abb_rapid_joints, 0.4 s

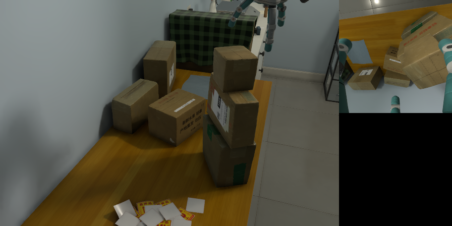R joints 34 13 9 -7 -78 -86, 457 -312 462, 10 -22 -97, 61 78 -11, 142, tips 0 -82 146, 71 41 147, -72 41 146. Torso joints 961. Camera 403 592 724, 29 -80 -52, -94 -33 -1
MoveAbsJ [34.0,13.0,9.0,-7.4,-78.3,-86.0], vmax, fine, tool0;
g_MoveTo 142.1;
Set_thumb [0.0,-82.4,146.5];
Set_index [70.9,41.2,146.7];
Set_middle [-71.5,41.3,146.3];
Set_torso [961.1];

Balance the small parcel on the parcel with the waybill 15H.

MoveAbsJ [40.6,13.1,9.2,-7.7,-78.4,-85.8], vmax, fine, tool0;
Set_thumb [0.0,-82.3,146.5];
Set_index [70.5,41.2,146.9];
Set_middle [-71.5,41.1,146.4];
